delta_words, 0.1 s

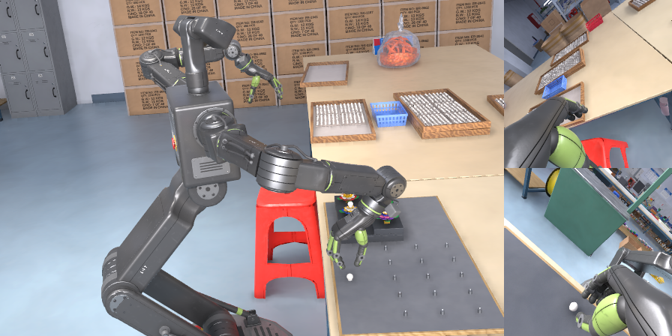R 174 760 1308, 0 100 -1, -100 0 -6, 22, tips 15 28 124, 21 66 126, 4 65 125, -12 66 122, -28 68 109. L 0 561 2230, 0 100 0, -98 0 -21, 96, tips 15 12 123, 21 -106 124, 4 -106 125, -13 -107 122, -28 -104 102. Base. Camera 815, -3 35 94, 100 9 0

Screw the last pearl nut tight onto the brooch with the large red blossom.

R down 2 near 2 close 1t500500500i500500500m500500500r500500500l500500500 B500500500
